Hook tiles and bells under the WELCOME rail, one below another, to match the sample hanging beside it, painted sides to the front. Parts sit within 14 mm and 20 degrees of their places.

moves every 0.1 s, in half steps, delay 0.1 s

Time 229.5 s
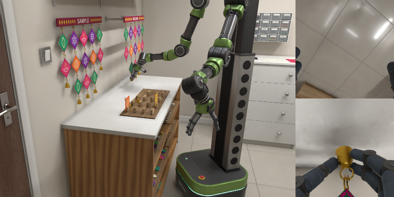C519 R465645809453588506492503400016t500482645i512517647m488513646e567574754 L566633522500600500596500529126t500575645i512426647m488426647e594558588

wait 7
R504500502t500503499i500496498m500498499
R504502502t500499500i500499500m500499500
Rt500498500i500502500m500502500
Rt500497500i500503500m500503500
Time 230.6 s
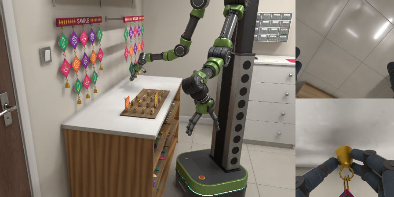C519 R465645809453588506492503400017t500481645i512517647m488513646e567574754 L566633522500600500596500529126t500575645i512426647m488426647e594558588

Rt500497500i500504500m500505500
R503500500t500493500i500508500m500511500
R516500500t500489500i500512500m500515500
R533498498m500513500
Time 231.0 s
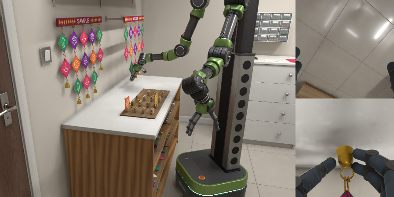C519 R465646809453588506492503400029t500476645i512523647m488520646e567574754 L566633522500600500596500529126t500575645i512426647m488426647e594558588

R560496496
R577496488500498500500
R578496464500492500500
R566496435500482500500
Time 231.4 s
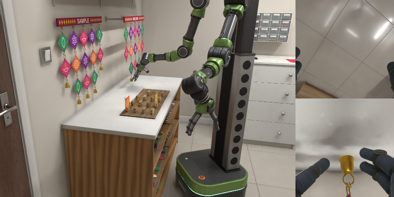C519 R475645807453588506493503400046t500468645i512531647m488531646e578577750 L566633522500600500596500529126t500575645i512426647m488426647e594558588

R537494405500472500500
R513496383499462498500
R495494372497458500500
R489494369497456500500
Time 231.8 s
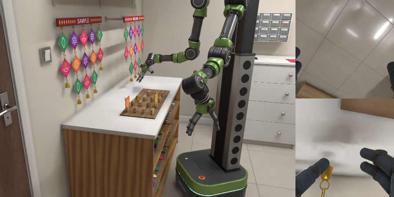C519 R480644791453588499509503400046t500468645i512531647m488531646e588578744 L566633521500600500596500529126t500575645i512426647m488426647e594558587

R488494367497456500500
R487494369497456500500
R488494367497454500500
R487494369497454500500
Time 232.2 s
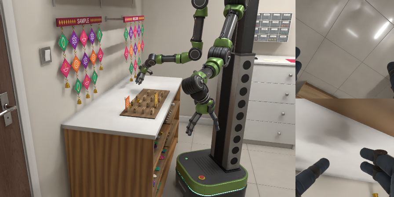C519 R478644769455588486534502406046t500468645i512531647m488531646e593578743 L566633521500600500596500529126t500575645i512426647m488426647e594558587

R488494367498454501500
R488494367497456500500
R487494366497456500500
R485492367497456500500
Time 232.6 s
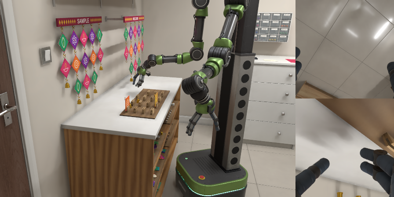C519 R476643746460588475557502418046t500468645i512531647m488531646e593578743 L566633521500600500596500529126t500575645i512426647m488426647e594558587

R485494367497454500500
R485494367497454500500
R485494367497456500500
R485492367497456500500
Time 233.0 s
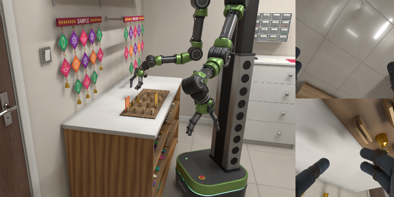C519 R473642723469588465576501435046t500468645i512531647m488531646e588578742 L566633521500600500596500529126t500575645i512426647m488426647e594558587

R485492367497456500500
R485492367497456500500
R488492367497456500500
R488494370497456500500
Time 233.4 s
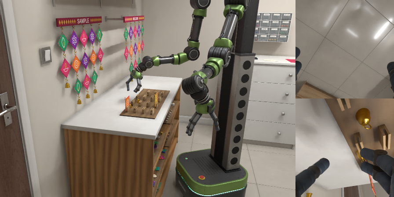C519 R471641700479588458590501456046t500468645i512531647m488531646e580577738 L566633521500600500596500529126t500575645i512426647m488426647e594558588

R488504386497458500500
R489516409497462500500
R494528444497470500500
R496532471498478501500
